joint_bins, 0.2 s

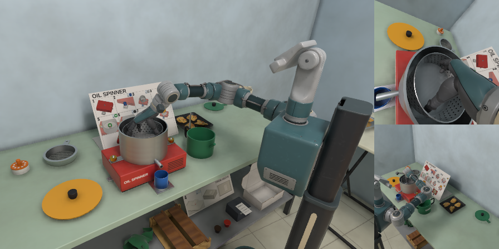R joints 94 7 -82 81 71 -72 42, 573 178 942, -5 -2 -100, 82 57 -5, 96, tips 13 -17 121, 21 123 116, 4 99 125, -16 122 115, -29 74 110. Torso joints 566. Base. Camera -85 820 1488, 50 -73 -46, -80 -59 6

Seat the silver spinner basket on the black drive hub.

129 128 129 128 128 128 128 255 130 126 127 129 128 128 128 128 128 129 131 127 128 127 128 128 128 128 128
